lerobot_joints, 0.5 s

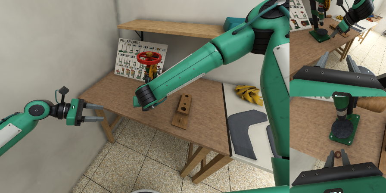R joints 120 15 -128 119 -117 59 114, 565 -39 84, 58 0 -82, -1 -100 -1, 23. L joints 27 60 -27 125 108 -52 -40, 480 167 135, 18 -89 -41, -98 -20 1, 60. Torso joints 516. Head -5 42. Camera 138 -5 533, 74 -6 -67, -9 -100 0
{"right_j1.pos": 119.8, "right_j2.pos": 14.6, "right_j3.pos": -128.2, "right_j4.pos": 118.7, "right_j5.pos": -117.0, "right_j6.pos": 59.1, "right_j7.pos": 114.3, "right_grip.pos": 21, "left_j1.pos": 26.7, "left_j2.pos": 60.5, "left_j3.pos": -27.0, "left_j4.pos": 125.4, "left_j5.pos": 108.0, "left_j6.pos": -52.4, "left_j7.pos": -40.2, "left_grip.pos": 55, "t1.pos": 515.6, "pan.pos": -4.9, "tilt.pos": 42.1}

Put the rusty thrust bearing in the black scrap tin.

{"right_j1.pos": 117.8, "right_j2.pos": 36.5, "right_j3.pos": -125.7, "right_j4.pos": 123.0, "right_j5.pos": -119.4, "right_j6.pos": 64.0, "right_j7.pos": 100.2, "right_grip.pos": 1, "left_j1.pos": 26.6, "left_j2.pos": 60.5, "left_j3.pos": -26.9, "left_j4.pos": 125.3, "left_j5.pos": 108.0, "left_j6.pos": -52.4, "left_j7.pos": -40.3, "left_grip.pos": 55, "t1.pos": 515.7, "pan.pos": -4.8, "tilt.pos": 42.1}
